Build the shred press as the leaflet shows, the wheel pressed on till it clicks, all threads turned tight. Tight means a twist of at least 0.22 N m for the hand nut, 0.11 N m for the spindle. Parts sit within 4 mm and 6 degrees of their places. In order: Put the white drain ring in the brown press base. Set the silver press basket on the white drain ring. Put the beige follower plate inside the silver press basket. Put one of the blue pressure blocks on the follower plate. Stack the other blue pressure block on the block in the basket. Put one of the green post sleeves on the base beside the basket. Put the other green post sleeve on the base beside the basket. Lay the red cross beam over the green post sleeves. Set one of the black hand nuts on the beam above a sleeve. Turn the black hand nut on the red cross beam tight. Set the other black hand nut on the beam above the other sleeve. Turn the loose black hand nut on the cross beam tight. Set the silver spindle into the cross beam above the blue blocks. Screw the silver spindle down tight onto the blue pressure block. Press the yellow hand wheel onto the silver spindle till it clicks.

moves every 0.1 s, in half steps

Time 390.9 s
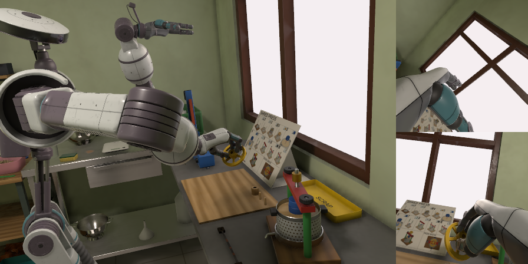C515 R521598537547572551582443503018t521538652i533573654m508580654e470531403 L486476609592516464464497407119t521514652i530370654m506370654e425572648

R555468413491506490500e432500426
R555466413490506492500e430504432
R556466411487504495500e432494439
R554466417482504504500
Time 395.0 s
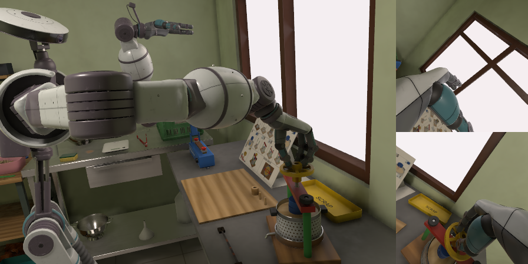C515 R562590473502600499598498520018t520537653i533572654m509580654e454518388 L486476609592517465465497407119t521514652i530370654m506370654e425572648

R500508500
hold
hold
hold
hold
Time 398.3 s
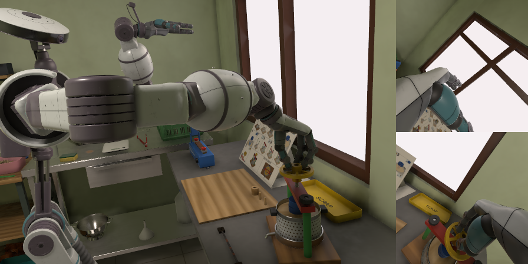C515 R562591473502600499598499521017t520538653i534571654m508581655e454520388 L486475609592516465465497407119t521514652i530370654m506370654e425571648

hold
R504496501t502518494i498494497m500490496
R504500501t501506498i499498499m500496499
Rt500499500i500501500m500501500
hold
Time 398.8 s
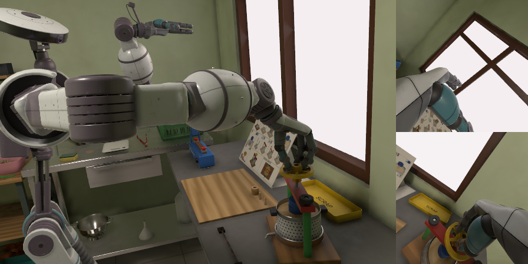C515 R562591473502600499598498521019t520536653i534571654m508581655e454520388 L486475609592516465465497407119t521514652i530370654m506370654e425571648

R502500501i500501500m500501500
R500498500t501501500i500502500m500501500
R500482500t501499499i500504500m500503500
R500464500t501495500i500511501m500506500
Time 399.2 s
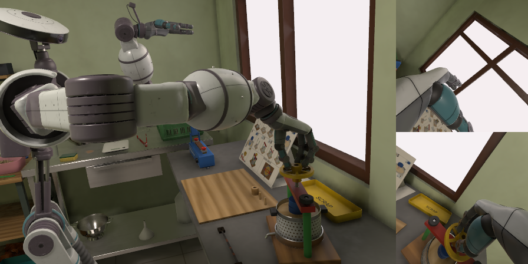C515 R562589474502600499598498521023t520535653i534573654m508583655e454520388 L486476609592517465465497407119t521514652i530370654m506370654e425571648

R492448499499500496500t501491500i500515501m500508500
R479444499499500491500t501494501i500511501m501505500
R462442500499500483500m501501500
R446440503498500474500
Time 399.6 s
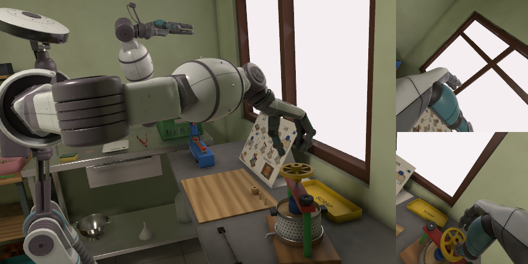C515 R558577474510600499597491521040t521527654i534587655m509590655e449520384 L487476609592517465464497407119t521514652i530370654m506370654e425572648

R434444501498500470500t500501500m500498500
R434444503498500468500
R438448502500500470500
R444454502499500472500
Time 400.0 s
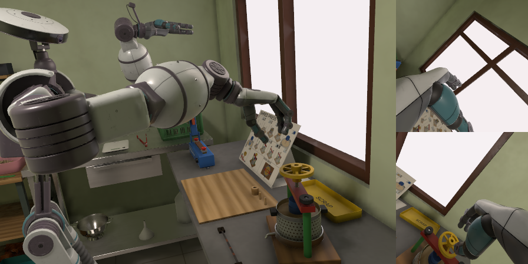C515 R547566474530595498593471521039t521528654i534587655m509588655e436526375 L486476609592516464464497407119t521514652i530370654m506370654e425572648

R457466502499500478500
R472478501498500487500
R487488502500498494500
hold
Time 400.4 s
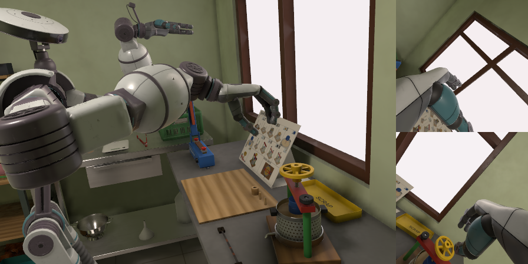C515 R539558474544590497588458521039t521528654i534587655m509588655e430529372 L486476609592516465464497407119t521514652i530370654m506370654e425572648

R500502500500500500500
hold
hold
hold
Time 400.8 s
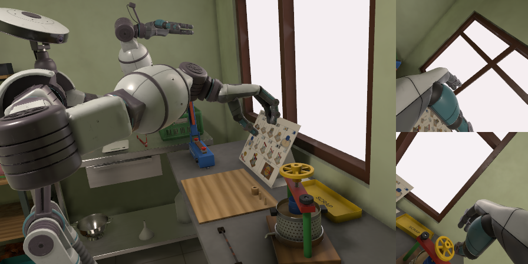C515 R539558474544590497588457521039t521528654i534587655m509588655e430529372 L486476609592517465465497407119t521514652i530370654m506370654e425572648

hold
hold
hold
hold
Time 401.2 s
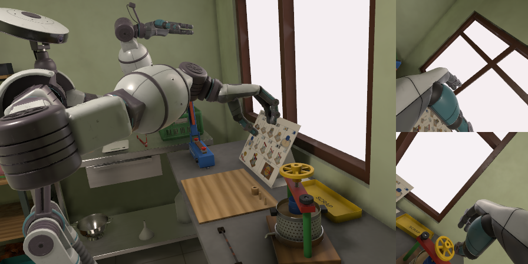C515 R539558474544590497588458521039t521528654i534587655m509588655e430529372 L486476609592517465465497407119t521514652i530370654m506370654e425572648

hold
hold
hold
hold
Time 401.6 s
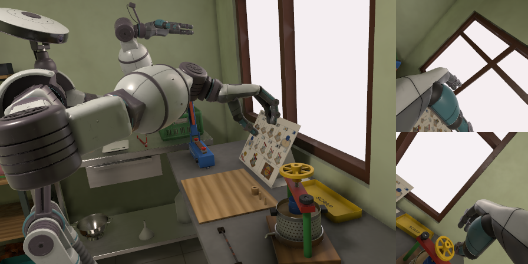C515 R539558474544590497588458521039t521528654i534587655m509588655e430529372 L486476609592517465465497407119t521514652i530370654m506370654e425572648

done
